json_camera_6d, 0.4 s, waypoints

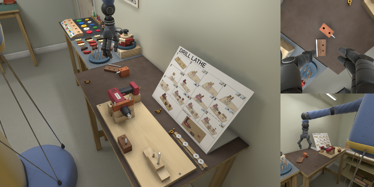R -179 -264 1259, -1 78 62, -38 57 -73, 68, tips 0 -46 176, 15 44 178, -15 45 178. Base. Camera 749, 0 -78 -63
{"arm": {"position": [-0.179, -0.264, 1.259], "rotation": [0.926, 0.239, -0.293, -0.378, 0.574, -0.727], "gripper": 0.068, "thumb": [0.000, -0.046, 0.176], "index": [0.015, 0.044, 0.178], "middle": [-0.015, 0.045, 0.178]}, "base": [0.000, 0.000, 0.000]}

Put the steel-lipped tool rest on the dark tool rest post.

{"arm": {"position": [-0.193, -0.233, 1.337], "rotation": [0.940, 0.216, -0.264, -0.341, 0.591, -0.731], "gripper": 0.068, "thumb": [0.000, -0.046, 0.176], "index": [0.015, 0.044, 0.178], "middle": [-0.015, 0.045, 0.178]}, "base": [0.000, 0.000, 0.000]}
